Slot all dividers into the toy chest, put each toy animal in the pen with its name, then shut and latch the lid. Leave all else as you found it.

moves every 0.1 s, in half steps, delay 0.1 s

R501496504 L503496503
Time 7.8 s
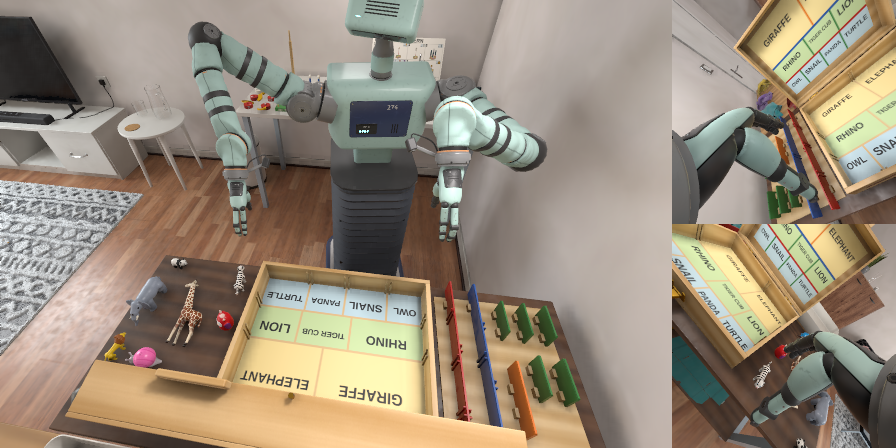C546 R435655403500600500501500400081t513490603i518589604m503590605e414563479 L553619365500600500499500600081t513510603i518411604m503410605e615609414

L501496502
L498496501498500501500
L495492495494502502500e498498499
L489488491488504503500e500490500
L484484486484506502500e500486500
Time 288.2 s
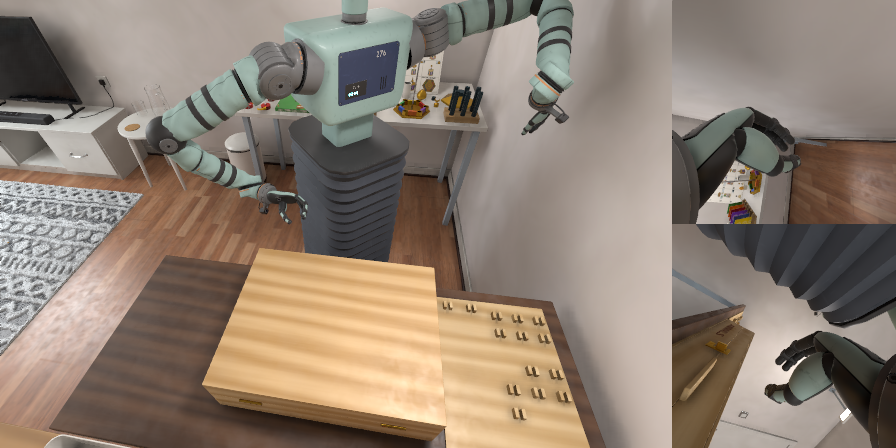C546 R468662411537517408591474532029t512518604i520560606m505561605e395599420 L640619459484597520422500437015t513475604i520447605m505447605e638545501

done
